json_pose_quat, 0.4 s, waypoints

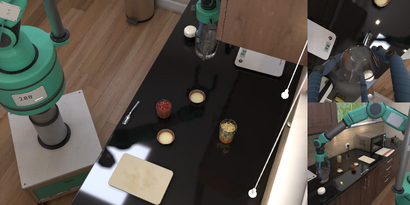R 238 829 134, 0 7 -100, 50 -87 -6, 108. Camera 1338 202 1430, -54 18 -82, 35 94 -3
{"arm": {"position": [0.238, 0.829, 0.134], "rotation": [0.033, -0.966, -0.256, -0.006], "gripper": 0.108}}

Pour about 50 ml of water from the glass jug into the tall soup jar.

{"arm": {"position": [0.243, 0.812, 0.137], "rotation": [0.010, -0.988, -0.156, -0.018], "gripper": 0.098}}
